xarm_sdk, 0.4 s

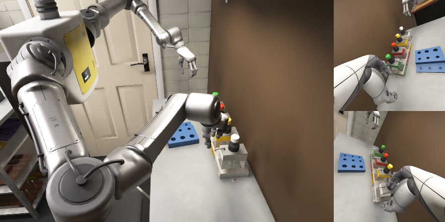R 576 -220 1099, 1 0 -100, 60 80 1, 45, tips 14 20 134, 26 81 136, 7 81 136, -11 43 71. L 551 344 1100, 0 0 -100, -70 71 0, 52, tips 13 -16 134, 25 -85 136, 7 -85 135, -11 -44 71. Base. Camera 431 -769 1615, -1 82 -57, 100 -3 -7
right.set_servo_cartesian([576.0, -220.0, 1098.6, 179.6, 0.2, 142.9])
right.set_gripper_position(368)
right.move_thumb(13.6, 20.3, 134.2)
right.move_index(26.0, 81.3, 135.8)
right.move_middle(6.8, 81.4, 135.7)
right.move_ring(-10.7, 43.1, 71.2)
left.set_servo_cartesian([550.6, 343.8, 1099.8, -180.0, -0.1, -135.2])
left.set_gripper_position(426)
left.move_thumb(13.0, -16.4, 133.6)
left.move_index(25.3, -84.6, 135.5)
left.move_middle(6.9, -84.6, 135.2)
left.move_ring(-10.7, -43.5, 71.1)
base.move(0.0, 0.0, 0.0)

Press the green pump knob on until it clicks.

right.set_servo_cartesian([551.2, -316.2, 1099.5, 180.1, 0.2, 137.0])
right.set_gripper_position(370)
right.move_thumb(13.6, 20.8, 134.5)
right.move_middle(6.7, 81.4, 135.7)
right.move_ring(-10.7, 43.1, 71.3)
left.set_servo_cartesian([550.6, 343.6, 1099.8, -180.0, -0.1, -135.2])
left.set_gripper_position(428)
left.move_thumb(13.3, -16.4, 133.6)
left.move_index(25.4, -85.1, 135.5)
left.move_middle(6.2, -84.6, 135.2)
left.move_ring(-10.8, -43.1, 70.5)
base.move(0.0, -0.1, 0.0)
